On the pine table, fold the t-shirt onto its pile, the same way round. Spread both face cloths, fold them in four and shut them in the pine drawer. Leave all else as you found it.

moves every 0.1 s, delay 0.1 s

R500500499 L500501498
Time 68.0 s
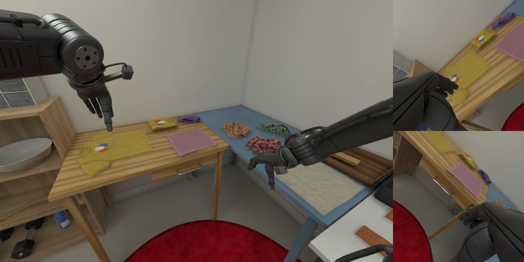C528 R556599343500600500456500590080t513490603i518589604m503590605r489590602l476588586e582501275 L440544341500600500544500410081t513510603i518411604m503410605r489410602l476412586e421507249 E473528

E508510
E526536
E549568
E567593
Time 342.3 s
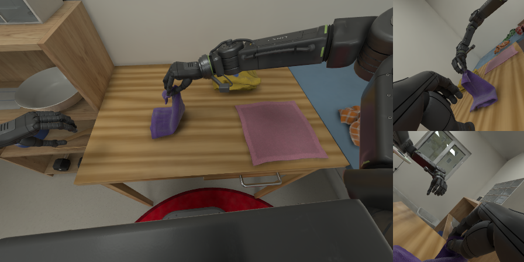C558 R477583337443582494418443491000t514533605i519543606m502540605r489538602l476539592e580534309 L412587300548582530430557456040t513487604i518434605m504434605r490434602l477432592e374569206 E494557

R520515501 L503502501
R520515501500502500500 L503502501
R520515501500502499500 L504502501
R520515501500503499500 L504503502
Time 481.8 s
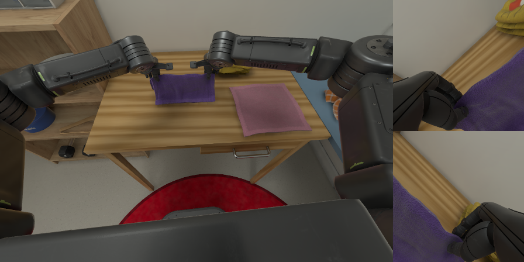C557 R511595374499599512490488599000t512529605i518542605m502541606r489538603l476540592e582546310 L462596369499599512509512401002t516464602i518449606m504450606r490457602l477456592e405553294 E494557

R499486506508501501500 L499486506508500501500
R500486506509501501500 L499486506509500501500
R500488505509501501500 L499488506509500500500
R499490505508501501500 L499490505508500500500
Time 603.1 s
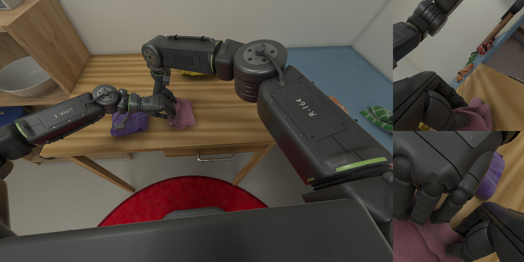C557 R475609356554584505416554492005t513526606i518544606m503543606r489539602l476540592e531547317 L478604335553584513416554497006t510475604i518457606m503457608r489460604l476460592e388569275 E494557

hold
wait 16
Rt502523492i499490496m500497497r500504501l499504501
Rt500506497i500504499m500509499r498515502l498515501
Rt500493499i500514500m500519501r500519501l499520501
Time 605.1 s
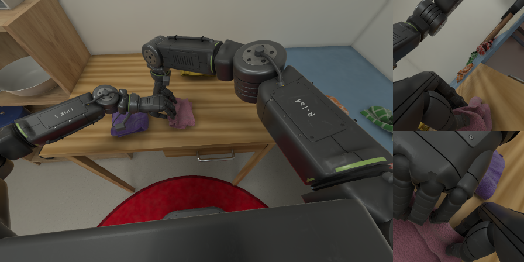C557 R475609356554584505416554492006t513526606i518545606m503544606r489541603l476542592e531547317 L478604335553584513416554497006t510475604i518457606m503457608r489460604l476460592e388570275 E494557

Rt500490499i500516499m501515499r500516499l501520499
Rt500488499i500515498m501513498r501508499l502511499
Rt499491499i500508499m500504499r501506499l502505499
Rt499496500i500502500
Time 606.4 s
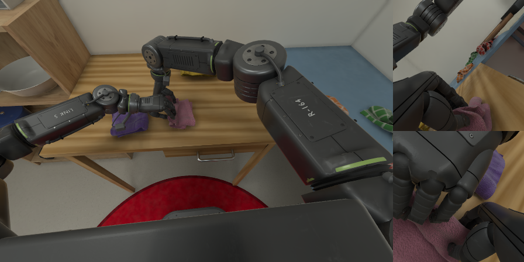C557 R475609356554584505416554492017t513529603i518558605m503559604r489557603l477558592e531547317 L478604335553584513416554497006t510475604i518457606m503457608r489460603l476460592e388570275 E494557

Rt500497501
Ri500501501l500499500
R501500498t499498501m500500501
hold
Rr500499500
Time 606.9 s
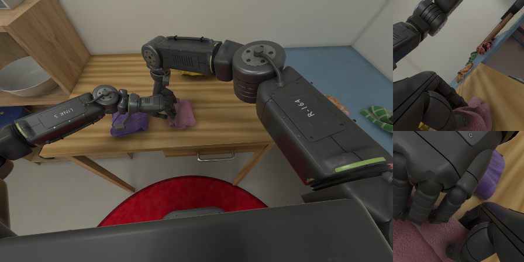C557 R475609356554584505416554492021t513525604i518559605m503558605r489555603l477556592e531547317 L478604335553584513416554497006t510475604i518457606m503457608r489460603l476460592e388570275 E494557

Ri500499500m500499500r500498500l500499500
R500500500
R497498500
R493496500
R489492500l500499500
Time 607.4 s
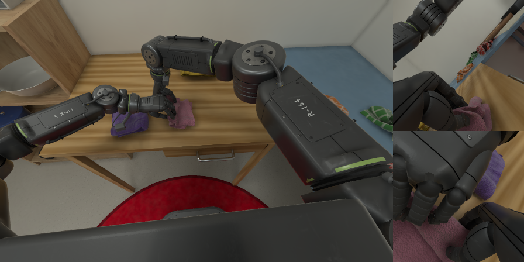C557 R475609356554584505416554492022t512524604i518559605m503558605r489553603l476555592e530547317 L478604335553584513416554497006t510475604i518457606m503457608r489460603l476460592e388570275 E494557

R489488502
R493483505
R498478507500500503500m500499500
R502473508500500506500
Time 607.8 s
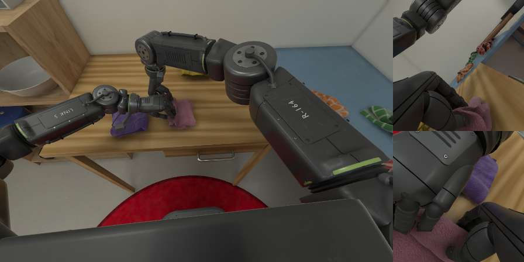C557 R471606357554584505416554492022t512524604i518558605m503558605r489553603l476554592e526547315 L478604334553584513416554497006t510475604i518457606m503457608r489460603l476460592e388570275 E494557

R505472508500500508500t500497500m500501500r500506500l501506500
R507474507499500509500t500493500i500503500m500504500r500509500l501508500
R510478504499500510500r500507500l501508500
R514483502499500510500m500503500r500505500l500505500e529489507
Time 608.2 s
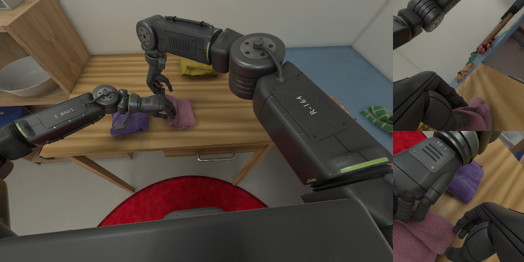C557 R471598360549587505413549492023t512522604i518558605m503558605r489555603l477557592e529543316 L478604335553584513416554497006t510475604i518457606m503457608r489460603l476460592e388570275 E494557

R519486500500500510500e537486507
R524488499501500510500e542484506
R529490497501500510500e547487505
R532491496501500510500
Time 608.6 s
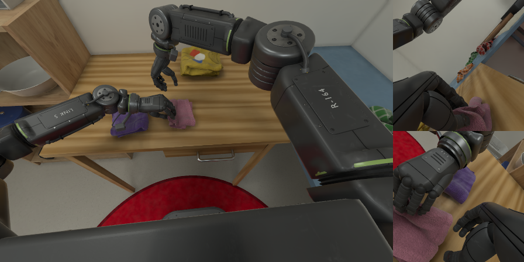C557 R475592361538592505408539491032t512517604i518561605m503561605r489562603l477563592e540539319 L478604334553584513416554497006t510475604i518457606m503457608r489460603l476460592e388570275 E494557

R535492496501500511500
R536492496502500511500
R537494495502499511500
R535495493502499511500
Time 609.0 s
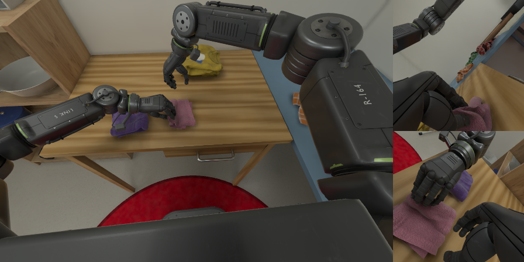C557 R486589360526596507404526492032t512517604i518561605m503561605r489562603l477563592e558537319 L478604334553584513416554497006t510475604i518457606m503457608r489460603l476460592e388570275 E494557

R533496492503499511500
R529498492503500511500
R526499491503500511500
R523501489503499511500
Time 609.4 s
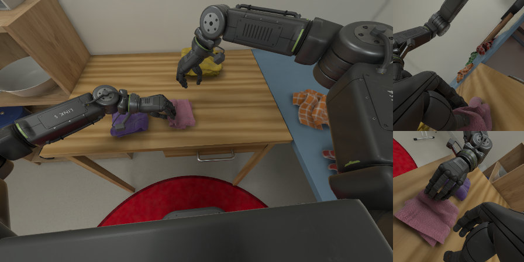C557 R495587359515598510402516491032t512517604i518561605m503561605r489562603l477563592e574539316 L478604334553584513416554497006t510475604i518457606m503457608r489460603l476460592e387570275 E494557

R521502487504499511500
R519503484505499511500
R519504482506499511500
R518506479506499511500
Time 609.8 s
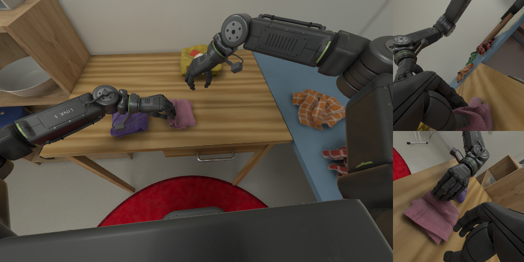C557 R502587356502599514400504491032t512517604i518561605m503561605r489562603l477563592e587543311 L478604335553584513416554497006t510475604i518457606m503457608r489460603l476460592e387570275 E494557

R518508476507499511500
R517509473507499511500
R517510471508499511500
R515511470509499512500
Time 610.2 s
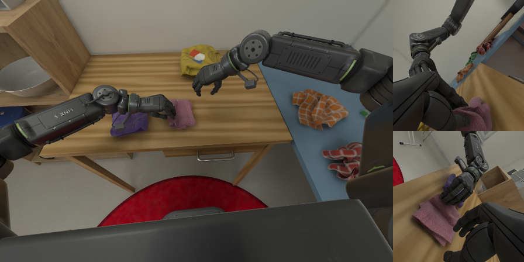C557 R508589348488597523401490490032t512517604i518561605m503561605r489562603l477563592e599547304 L478604335553584513416554497006t510475604i518457606m503457608r489460603l476460592e387570275 E494557

R514511470509499511500
R511511472508500510500
R508509475507500508500
R505508480505499507500
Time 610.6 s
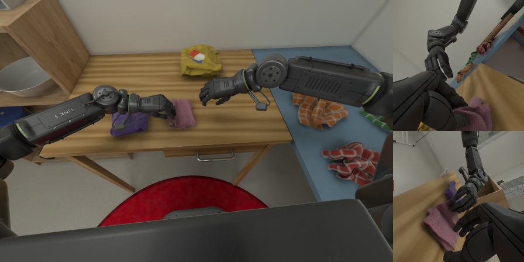C557 R513592339476592532403479488032t512517604i518561605m503561605r489562603l477563592e610551294 L478604335553584513416554497006t510475604i518457606m503457608r489460603l476460592e387570275 E494557

R503506486503499505500
R502504492
hold
hold
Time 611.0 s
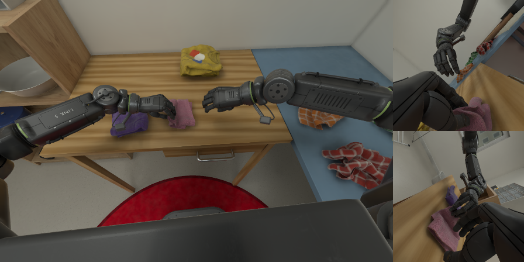C557 R514594334470588536405473486032t512517604i518561605m503561605r489562603l477563592e614553288 L478604335553584513416554497006t510475604i518457606m503457608r489460603l476460592e387570275 E494557

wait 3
R499501499
Re499496502
R499501500
hold
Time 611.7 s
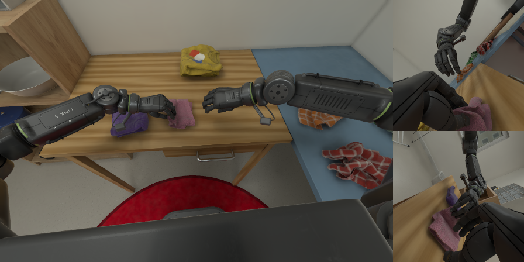C557 R514595334470588536405473486032t512517604i518561605m503561605r489562603l477563592e614553288 L478604335553584513416554497006t510475604i518457606m503457608r489460603l476460592e387570275 E494557

L500501499500500499500
hold
hold
hold
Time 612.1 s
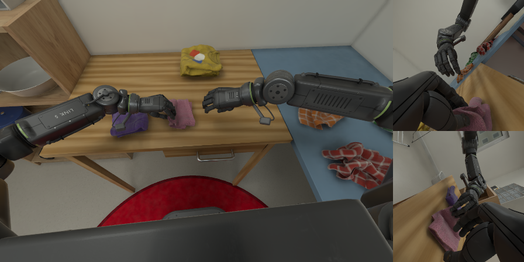C557 R514595334470588536405473486032t512517604i518561605m503561605r489562603l477563592e614553289 L478604335553584513416554497006t510475604i518457606m503457608r489460603l476460592e387570275 E494557

Rt510505501i500508500m500503501
Rt532520495i501527497m500518503r500509501l499503499
Rt544538482i503547486m500539499r498528499l496514497
Rt535551468i504545481m500552489r497543492l493524492
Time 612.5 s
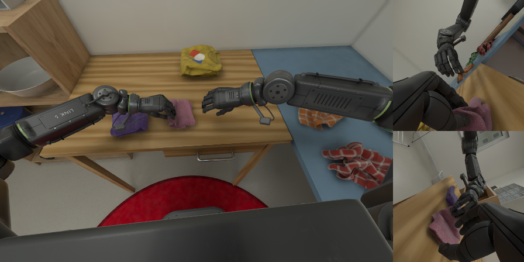C557 R514595334470588536405473486034t523521605i518570606m503566607r489564603l477564592e614553289 L478604335554583513416554497006t510475604i518457606m503457608r489460603l476460592e387570275 E494557

Rt505555461i503531482m501544483r497545482l491532485
Rt491538472i502513490m501530481r498529484l494524486
Rt490519485i501505495r499514490
Rt495503499i498495505m500501499r500504497
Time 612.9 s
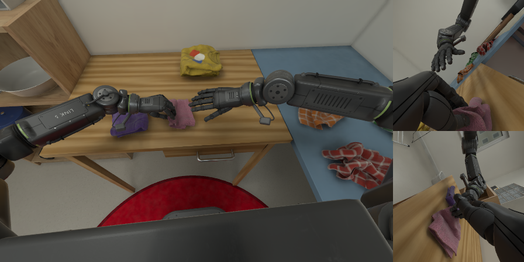C557 R514595334470588536405473486024t552584565i522616586m504624591r486615588l468598578e614553289 L478604335554583513416554497006t510475604i518457606m503457608r489460603l476460592e387570275 E494557

Rt498490507i493471519m499473515r500487508l500496503
Rt491477511i492443522m499429509r503443512l503472512
Rt482466508i495435514m501417475r505420485l510441500
Rt472460497i499450502m502440459r505434463l513439475
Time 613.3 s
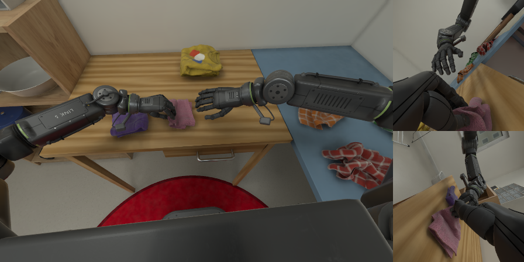C557 R514595334470588536405473486000t544572573i514579607m502578605r487583601l470584585e614553289 L478604335554583513416554497006t510475604i518457606m503457608r489460603l476460592e387570275 E494557

Rt479473494m502477464r503469460l508461466
Rt488484495l505488474
Rt495496497i500495499r501499494
R499501498t497497499r500500495l501500495
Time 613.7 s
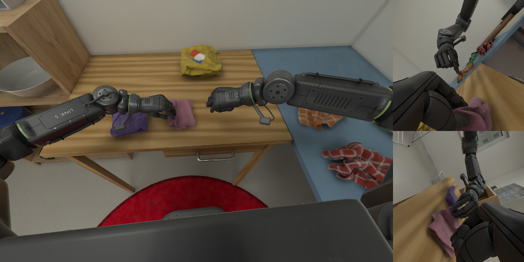C557 R514595334470588536405473486000t520540568i515542605m505537563r491533559l481532554e614553289 L478604335553583513416554497006t510475604i518457606m503457608r489460603l476460592e387570275 E494557

R497501497i500499500
R495501495501500500500i500499500
R492501492501500501500 L499500499
R489501490 L498501499
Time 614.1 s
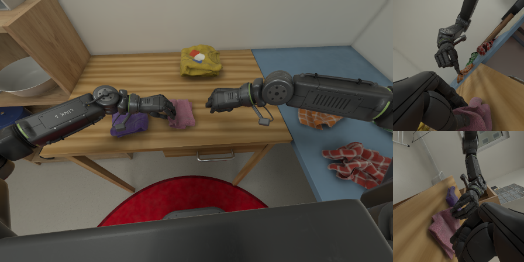C557 R513595334470588536405473486000t518537568i515541605m505537563r491533555l481532551e613553289 L478604335553583513416554497006t510475604i518457606m503457608r489460603l476460592e387570275 E494557

R485502487
R482503486501499501500 L497501500
R481505486501499502500 L497501500
R480506487 L497501499501500500500
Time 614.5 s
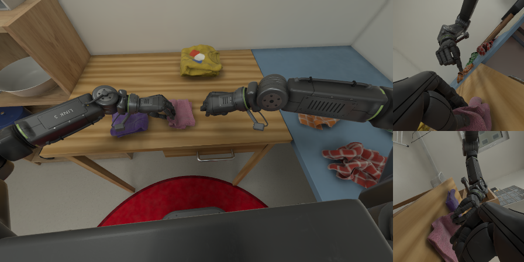C557 R509595330469588537405473486000t518537568i515540604m505537563r491533555l481532551e612553291 L477604335554583513416554497006t510475604i518457606m503457608r489460603l476460592e387570275 E494557

R481507488 L497501499
R481507489501500501500 L497501499
R482508491501500501500 L496500499
R483509492 L496500499
